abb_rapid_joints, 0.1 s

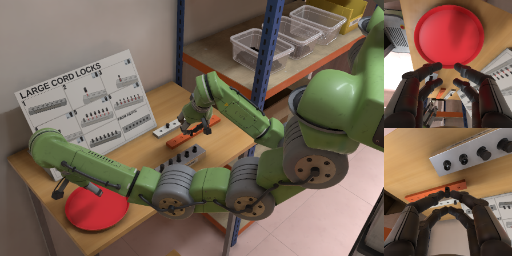R joints -26 4 31 91 102 142 80, 543 -72 105, 38 -22 -90, 49 87 0, 8, tips 18 -13 146, 18 11 146, -18 5 146, -18 -5 145. L joints 23 35 23 50 143 154 -74, 607 303 105, 3 -45 -89, 100 6 0, 21, tips 18 19 146, 18 -19 146, -18 -18 146, -18 19 147. Torso joints 675. Base. Camera -24 780 943, 42 -64 -64, -81 -58 4
T_ROB_R: MoveAbsJ [-26.2,4.4,31.2,91.2,102.2,141.5,79.8], vmax, fine, tool0;
T_ROB_R: g_MoveTo 7.8;
T_ROB_R: Set_thumb [18.3,-12.9,146.1];
T_ROB_R: Set_index [18.4,10.8,146.1];
T_ROB_R: Set_middle [-18.4,5.0,145.6];
T_ROB_R: Set_ring [-18.4,-5.3,145.4];
T_ROB_L: MoveAbsJ [22.9,35.5,22.8,50.4,143.2,153.9,-73.6], vmax, fine, tool0;
T_ROB_L: g_MoveTo 21.4;
T_ROB_L: Set_thumb [18.3,18.5,146.1];
T_ROB_L: Set_index [18.4,-18.9,146.2];
T_ROB_L: Set_middle [-18.4,-18.4,146.4];
T_ROB_L: Set_ring [-18.4,18.8,146.6];
Set_torso [675.5];
Set_base [0.0,0.0,0.0];

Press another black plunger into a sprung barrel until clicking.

T_ROB_R: MoveAbsJ [-28.2,0.3,32.4,94.9,104.1,141.2,75.7], vmax, fine, tool0;
T_ROB_R: g_MoveTo 0.0;
T_ROB_R: Set_thumb [18.3,3.4,138.6];
T_ROB_R: Set_index [18.4,-13.2,134.3];
T_ROB_R: Set_middle [-18.4,-17.2,133.2];
T_ROB_R: Set_ring [-18.4,15.3,134.0];
T_ROB_L: MoveAbsJ [22.9,35.6,22.7,50.4,143.3,153.7,-73.5], vmax, fine, tool0;
T_ROB_L: g_MoveTo 21.5;
T_ROB_L: Set_thumb [18.3,19.1,146.0];
T_ROB_L: Set_index [18.4,-19.1,146.3];
T_ROB_L: Set_middle [-18.4,-18.2,146.7];
T_ROB_L: Set_ring [-18.4,18.9,146.6];
Set_base [-0.1,-0.1,0.0];
